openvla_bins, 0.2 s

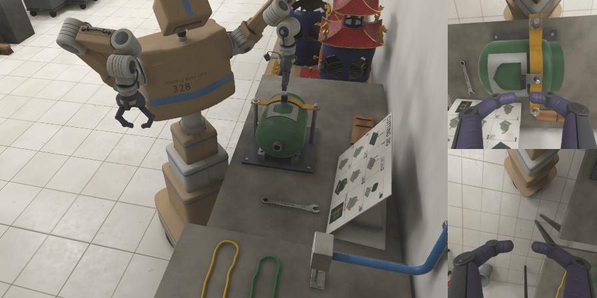R -292 -72 1227, 4 73 68, 99 6 -12, 26, tips 0 -21 130, 0 21 131. L 243 -242 1427, 6 79 61, 26 -60 75, 17, tips 0 17 130, 0 -16 131. Base. Camera 1066, -6 -75 -65

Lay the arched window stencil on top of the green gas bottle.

128 128 128 128 128 128 52 128 128 128 128 128 128 131 114 132 132 139 145 86 128 140 130 128 115 130 128 128 128
